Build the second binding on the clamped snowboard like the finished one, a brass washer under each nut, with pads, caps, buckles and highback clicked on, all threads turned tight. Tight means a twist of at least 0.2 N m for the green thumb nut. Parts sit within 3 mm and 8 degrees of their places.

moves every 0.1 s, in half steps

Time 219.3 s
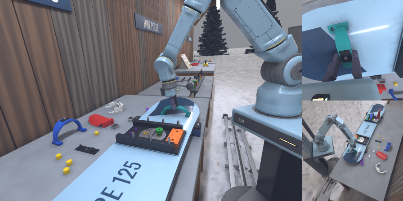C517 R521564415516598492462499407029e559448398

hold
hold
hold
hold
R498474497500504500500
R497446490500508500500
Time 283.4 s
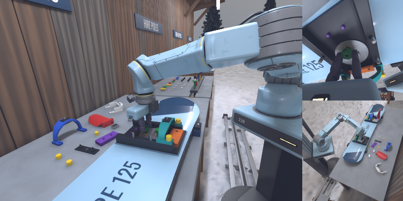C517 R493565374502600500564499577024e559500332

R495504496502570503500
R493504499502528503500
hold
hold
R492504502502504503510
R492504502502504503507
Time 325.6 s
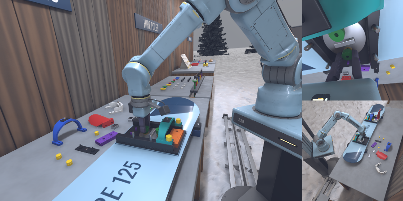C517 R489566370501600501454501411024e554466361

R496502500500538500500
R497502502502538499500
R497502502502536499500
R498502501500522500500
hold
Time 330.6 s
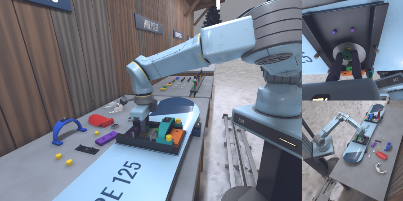C517 R491566375501600501528499596023e558496334

hold
R500500500500518500500
R502500499500534500500
R503500498500538500500
R503500498501540502500
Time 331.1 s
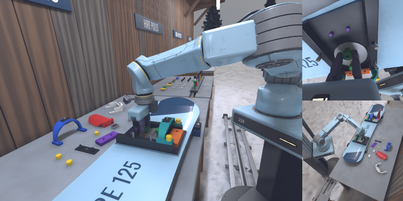C517 R492566375501600501545499589023e558499332

R502500496501542502500
R502500496500542500500
R501500497500540500500
R501500497500540500500
R501500497500542500500
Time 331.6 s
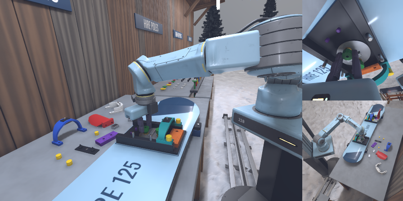C517 R492566374501600501574499567023e559504330

R501500497500540500500e502526492
R501500497501526502500
hold
hold
R498500501500504500515
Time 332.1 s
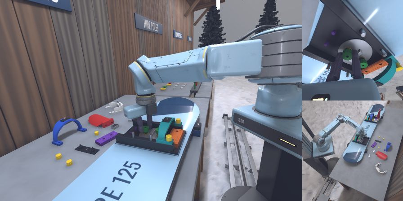C517 R493566374501600501585499553023e559507329

hold
hold
hold
R498500501498498501500
R502500503498494501500
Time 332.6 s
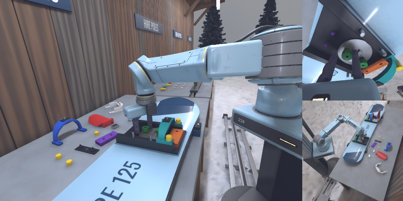C517 R493566374501600501585499552039e559507329

R507500508500484500500
R504500511500460500500
R497500511500436500500
R490500510500412500500
R484500509499394498500
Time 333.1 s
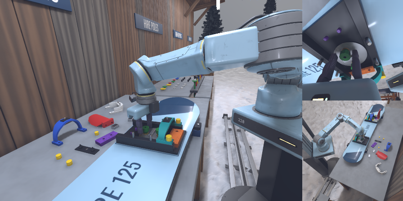C517 R492566376500600501553499585039e559500332

R483500507499386498500
R481500504500384500500e487456533
R482498496500384500500
R483500494499386498500
R484500493499386498500
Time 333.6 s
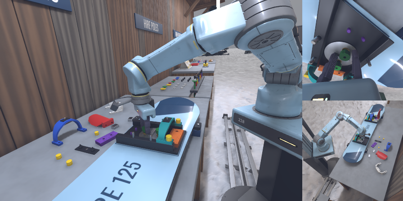C517 R488566377501600501451500587039e555487341

R487500489500386500500
R488498484500386500500
R493498483499388498500e496468530
R496500481499388498500
R501500481500386500500
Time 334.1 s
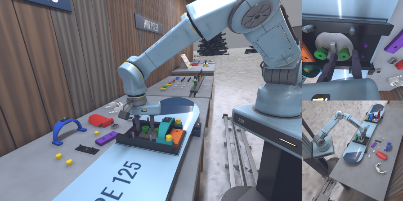C517 R485566373501600501400501500039e554477350

R504500482500386500500
R507500484499388498500
R513500486499386498500
R515498489500394500500
R509498492500434500500e503484514
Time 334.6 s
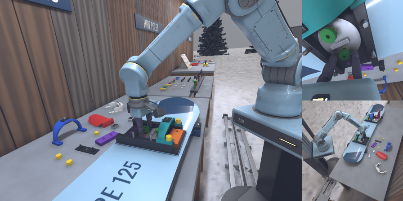C517 R488566369501600501451501413039e554468360

hold
hold
hold
R504500507
R509500511500500500461
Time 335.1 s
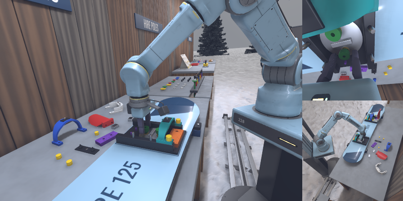C517 R488566369501600501460501408039e554467360

R508500509
hold
hold
hold
hold
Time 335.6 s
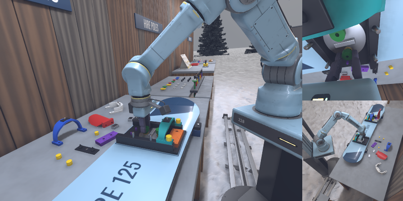C517 R489566370501600501460501408024e555466361

R500500500502504499500
R498500501502516499500
R497500502502532499500
R497500502500542500500
R498500504501544502500
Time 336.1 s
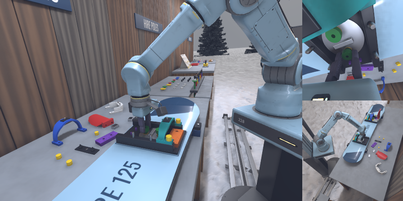C517 R489566370501600501444501417024e554468359

R498500504503542501500
R496500505502542499500
R496500505500542500500
R498500504500536500500
R498500501500522500500
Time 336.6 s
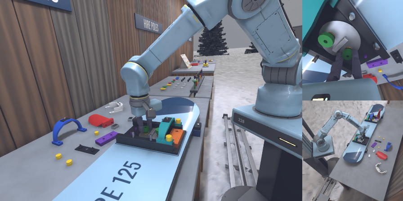C517 R488566371501600501418502442023e555470356

hold
hold
R498500501500520500500
R499502503500536500500
R498502504500542500500
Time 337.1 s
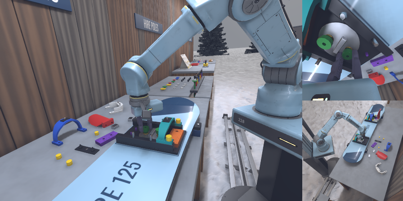C517 R488566372501600501411501455023e555472354

R498502504500542500500
R498502504502542499500
R499502503502542499500
R499502503500542500500
R499502503500540500500e501518481
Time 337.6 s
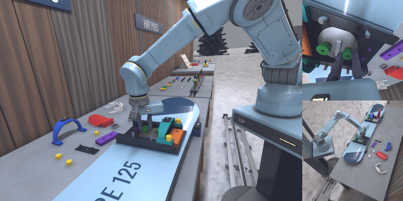C517 R487566373502600501401502489023e555475351

R499502503500528500500
R500502500500514500500
R500502500
hold
R500502500500504500510
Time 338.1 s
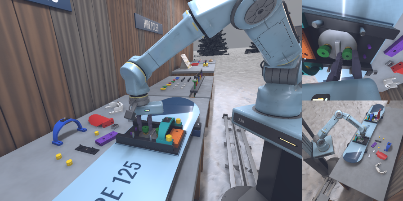C517 R487566373501600501400501499023e555476349

R500502500500504500509
hold
hold
R500498500
R498494501
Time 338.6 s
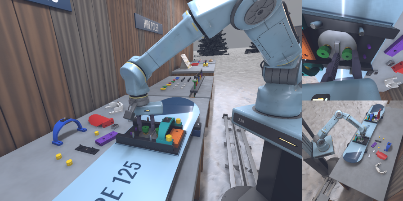C517 R487566373501600501400501501032e555476349

R497486499
R497480499
R497480499
R498488501
hold
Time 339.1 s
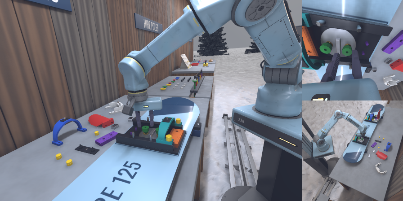C517 R487562373502600501400502501032e556474350

R500498500
hold
R498496501
R492472507500504500500
R479450516500512500518
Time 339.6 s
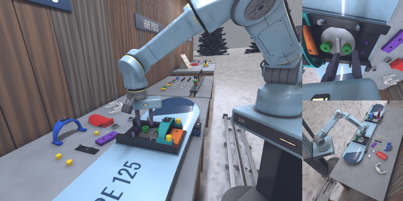C517 R486559373501600501400501502032e556473351

R455462537500526500500
R428490555499538503500
R412512568499546503500
R412520568498546501500
R414528567497546502500
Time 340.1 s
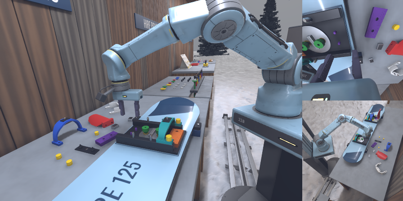C517 R468556387501600500407501536050e542484363

R415534565498544504500
R433546552499536503500
R452560537499526503500
R474564519499514503500
R489558509
